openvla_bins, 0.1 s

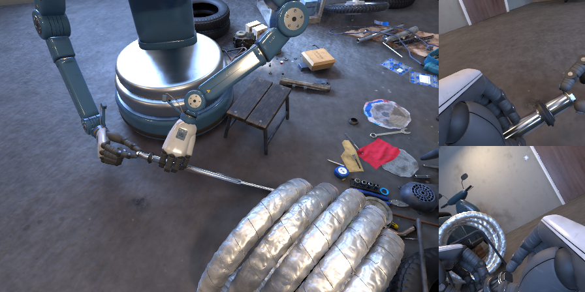R -342 26 1087, 95 33 2, -15 50 -86, 6, tips 22 47 177, 22 88 178, 9 62 103, -14 58 92, -30 56 83. L -215 60 1091, -35 60 72, 17 -71 68, 23, tips 21 -44 177, 29 -89 178, 5 -88 178, -18 -88 173, -40 -87 155. Camera 1002, -3 -64 -77

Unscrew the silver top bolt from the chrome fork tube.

128 127 128 103 120 126 16 128 128 128 128 128 128 128 128 128 128 128 128 128 128 128 128 128 128 128 128 128 15 128 128 128 128 128 128 128 128 128 128 128 128 128 128 128
